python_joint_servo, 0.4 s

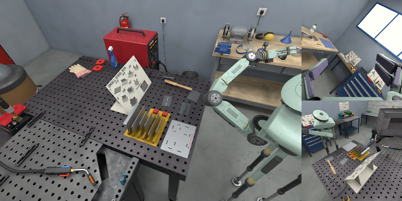R joints -22 116 58 108 -10 32 15, 352 -437 392, -61 -79 4, -57 47 67, 120. Torso joints 601. Base. Camera 250 822 1001, 53 -44 -72, -69 -72 -7
arm.servo_j([-0.389, 2.032, 1.009, 1.877, -0.171, 0.561, 0.270])
arm.gripper.move(0.120)
torso.move(0.601)
base.move(0.000, 0.000, 0.000)

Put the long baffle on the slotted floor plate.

arm.servo_j([-0.333, 2.067, 0.983, 1.871, 0.173, 1.058, 0.609])
